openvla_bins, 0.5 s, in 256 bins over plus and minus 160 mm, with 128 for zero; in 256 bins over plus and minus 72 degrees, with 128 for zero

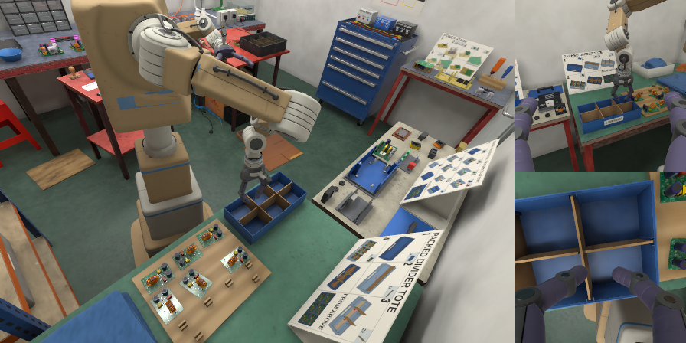R -18 93 896, -4 82 58, -82 30 -48, 24, tips 0 -21 146, 0 20 147. L -91 -428 1009, 42 72 -55, -90 24 -37, 126, tips 0 75 146, 0 -74 147. Base. Camera 812, 12 -70 -71

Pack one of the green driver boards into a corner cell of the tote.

80 151 99 129 171 172 51 128 128 128 128 128 128 128 128 127 128 128 128 255 128 128 128 128 128 128 128 128 128
